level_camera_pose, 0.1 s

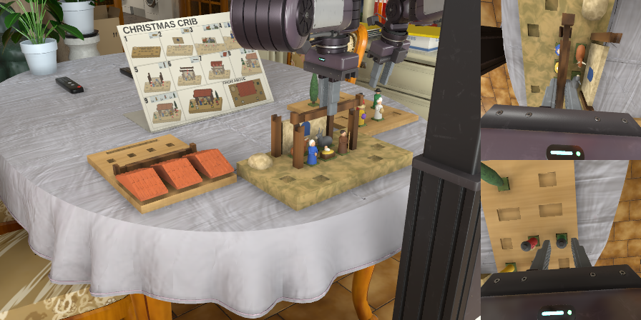R 380 389 1363, -15 97 21, 82 0 57, 35. L 176 338 993, 0 100 0, -57 0 82, 13. Base. Camera 1252, -1 42 91, 100 2 0
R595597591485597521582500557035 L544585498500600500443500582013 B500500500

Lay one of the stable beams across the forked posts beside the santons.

L544586498500600500443500582000
